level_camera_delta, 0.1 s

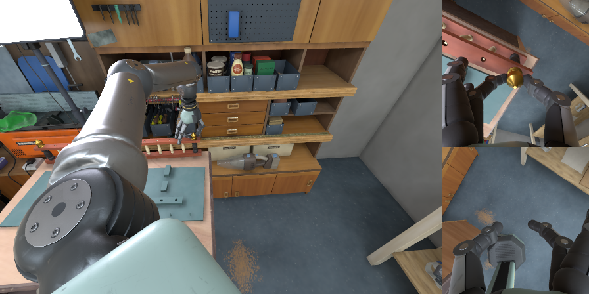R 492 482 83, 32 90 28, 66 0 -75, 40, tips 0 -30 145, 23 102 129, 0 28 147, -23 103 129. L -132 568 714, 0 100 0, 90 0 44, 19, tips 0 19 144, 23 -78 145, 0 -18 146, -23 -78 145. Base. Head 48 42. Camera 701, 0 67 74, 100 0 0

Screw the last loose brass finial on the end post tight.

R500499500500500500501t500500500i500500500m500501500r500500500 L499496500501528500485t500472486i500500500m500538477r500500500 B500500500
